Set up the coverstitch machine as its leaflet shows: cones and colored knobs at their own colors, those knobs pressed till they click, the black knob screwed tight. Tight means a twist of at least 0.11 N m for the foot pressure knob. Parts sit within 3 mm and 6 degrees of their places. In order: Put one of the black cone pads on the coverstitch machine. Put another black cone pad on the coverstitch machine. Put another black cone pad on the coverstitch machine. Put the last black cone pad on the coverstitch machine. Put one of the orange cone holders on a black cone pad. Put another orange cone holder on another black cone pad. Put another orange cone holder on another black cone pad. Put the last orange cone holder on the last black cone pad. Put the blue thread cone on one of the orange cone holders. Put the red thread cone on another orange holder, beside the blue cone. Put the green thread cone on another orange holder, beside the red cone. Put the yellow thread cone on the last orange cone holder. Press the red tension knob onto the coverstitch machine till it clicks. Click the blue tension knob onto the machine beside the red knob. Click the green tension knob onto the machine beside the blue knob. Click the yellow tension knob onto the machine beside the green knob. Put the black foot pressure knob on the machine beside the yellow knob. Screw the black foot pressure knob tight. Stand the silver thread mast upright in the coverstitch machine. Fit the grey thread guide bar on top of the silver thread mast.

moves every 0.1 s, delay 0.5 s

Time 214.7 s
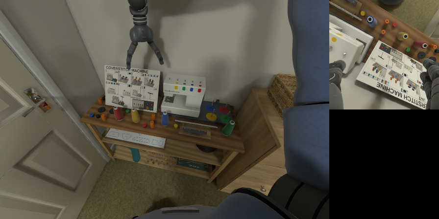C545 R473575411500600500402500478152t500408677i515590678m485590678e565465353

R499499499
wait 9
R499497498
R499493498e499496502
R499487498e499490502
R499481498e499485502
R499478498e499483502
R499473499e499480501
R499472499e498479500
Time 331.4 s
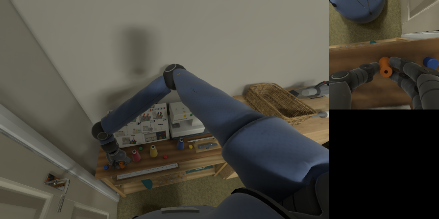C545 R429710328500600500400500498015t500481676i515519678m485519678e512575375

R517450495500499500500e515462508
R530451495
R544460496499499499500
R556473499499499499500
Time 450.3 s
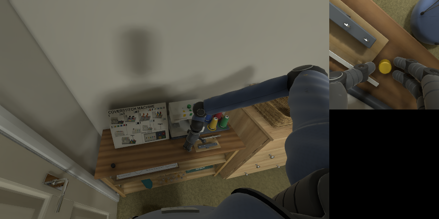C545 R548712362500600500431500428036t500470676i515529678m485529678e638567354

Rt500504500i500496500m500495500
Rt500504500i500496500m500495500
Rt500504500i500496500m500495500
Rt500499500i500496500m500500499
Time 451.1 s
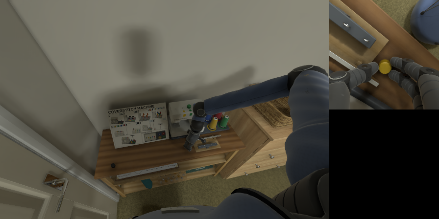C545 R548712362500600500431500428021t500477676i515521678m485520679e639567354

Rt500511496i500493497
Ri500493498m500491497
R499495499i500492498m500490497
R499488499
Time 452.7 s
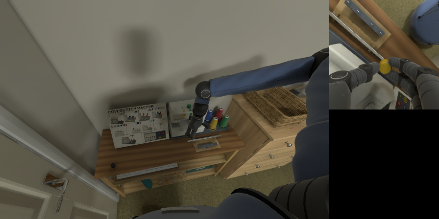C545 R547677367500600500437500422016t500479676i515518678m485519678e644549351

R483458535500493499500e479468509
R482476540500494500500e472461511
R484493540500495500500e468468513
R486505536500496499500e473489515
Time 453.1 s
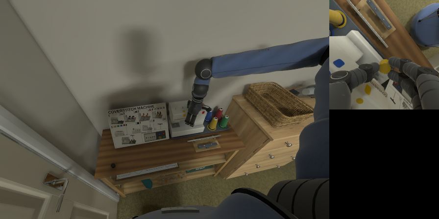C545 R543653376500600501448500415016t500479676i515518678m485519678e642536351

R489511528501497500500e481503513
R492512520501498500500
R496507511
R497502503
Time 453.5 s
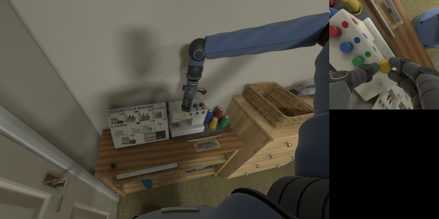C545 R536639393500600499456499410016t500479676i515518678m485519678e633521355

hold
Rt500513495m500487495
hold
R499500499
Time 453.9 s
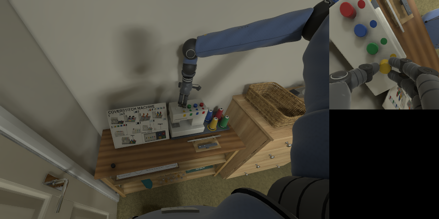C545 R533644404501600499460499408016t500479676i515518678m485519678e622518361

R499503500
R499504500
R499504499
R499504499
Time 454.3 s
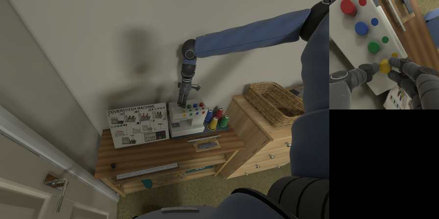C545 R532644404500600500460500408016t500479676i515518678m485518678e622518361

R499504498
R500503498
hold
R499500499
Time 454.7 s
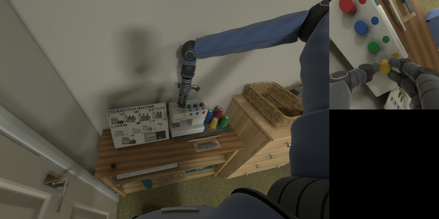C545 R532646405500600500460500408016t500479676i515518678m485518678e622519361

hold
hold
R499499498t500516493i500488495m500485494
R500501498t500525489i500481492m500478491
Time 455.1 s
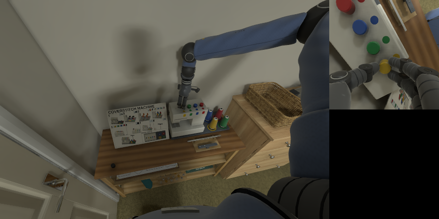C545 R532647405500600500460500408016t500479676i515518678m485518678e622521362

R500502499t500526488i500480492m500477490
R499502499t500527488m500477490
R499503499i500481492
R499505498
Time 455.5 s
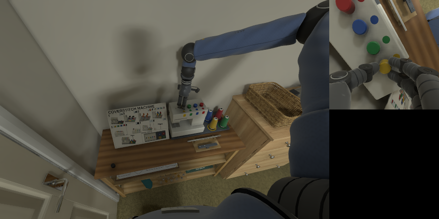C545 R532648405500600500460500408016t500479676i515518678m485518678e622521362

R499507498
R499509499
R499509499
Rt500527487m500479491
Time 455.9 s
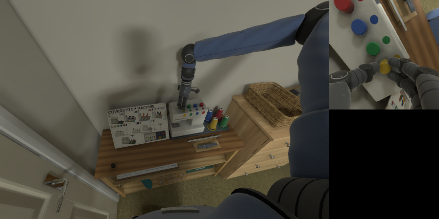C545 R532649405500600500460500408015t500480676i515517677m485518678e622522362

R499503499
R499498499
R499496499
R499495498
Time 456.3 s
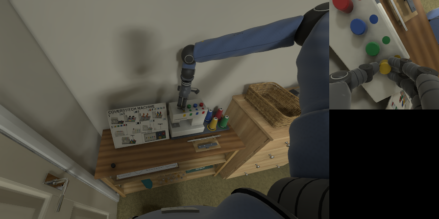C545 R532650405500600500460500408015t500480676i515517677m485517677e622522363

hold
hold
R499498498
hold
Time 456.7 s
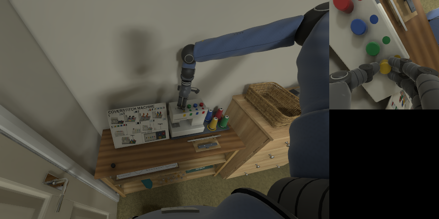C545 R532649405501600500460500408015t500480676i515517677m485518678e622522362

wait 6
Rt500525488
Rt500513495i500491496m500489496
Rt500499500i500500501m500500501
Rt500499500i500502500m500502500
Rt500498500i500503500m500503500
Rt500497499i500504499m500503499
Rt500493500i500509500m500508500
R499499499t500493500
Rt500496500
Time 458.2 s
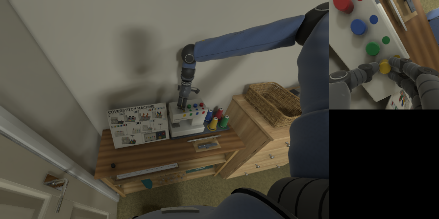C545 R532649404500600500460500408018t500478676i515518678m485519678e622522362

Rt500499500
hold
R500491499
R499478498
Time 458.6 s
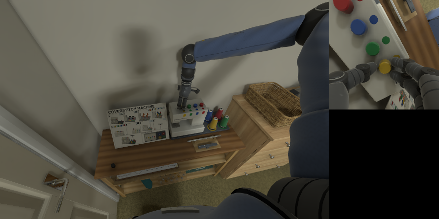C545 R532649405500600500460500408030t500473676i515525678m485525678e622522362

R496467492500499500500
R493463483500498500500
R479476475500497500500e493487500
R460499468500497500500e474495513
R447517466500496499500e460505523
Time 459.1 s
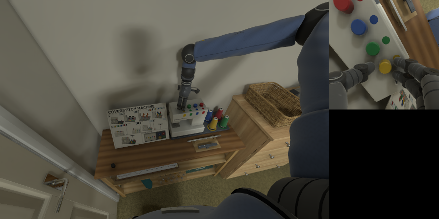C545 R533647405500600500460500408035t500470676i515528678m485528678e623520361

R444524468499495500500e455513525
R445525468499495500500e455516524
R446525468500495501500e454516522
R447526467500494501500e451516520
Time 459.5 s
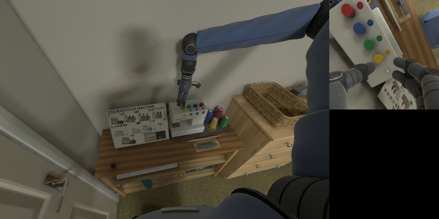C545 R528636399500600500462500407035t500470676i515528678m485528678e622515360

R447526467500494501500e448520519
R446526468500494501500e447522517
R447527468500494501500e445521514
R448529468500494501500
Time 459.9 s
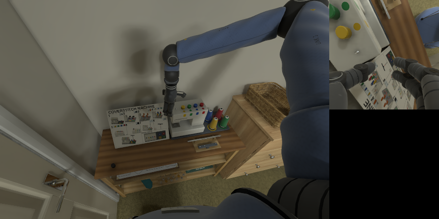C545 R503646383501600500469500405035t500470676i515528678m485528678e598519372

R449529467500494501500
R450530466500494501500
R450530466500494501500e441527502
R450531466500494501500e441526499
